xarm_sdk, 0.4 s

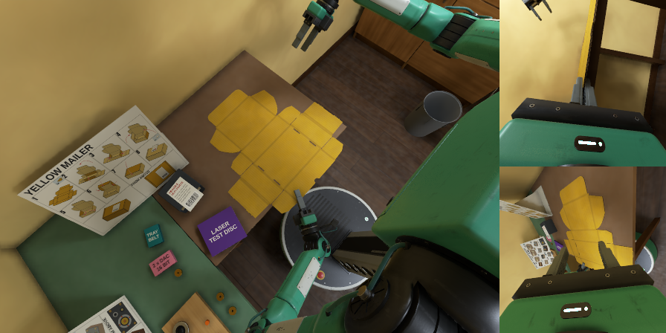R 613 -270 1035, 5 70 -71, -9 -70 -70, 60. L 289 76 802, 87 -50 -1, -1 1 -100, 3. Base. Camera 267 288 1694, 24 -18 -95, -72 -70 -6
right.set_servo_cartesian([613.3, -269.6, 1035.0, -135.3, 1.6, -5.6])
right.set_gripper_position(466)
left.set_servo_cartesian([289.1, 76.5, 802.0, -90.5, 0.1, -119.8])
left.set_gripper_position(21)
base.move(0.0, 0.0, 0.0)

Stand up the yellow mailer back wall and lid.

right.set_servo_cartesian([663.9, -276.5, 1024.4, -123.3, 3.2, -7.3])
left.set_servo_cartesian([290.8, 74.5, 859.3, -87.8, 1.5, -119.8])
left.set_gripper_position(3)
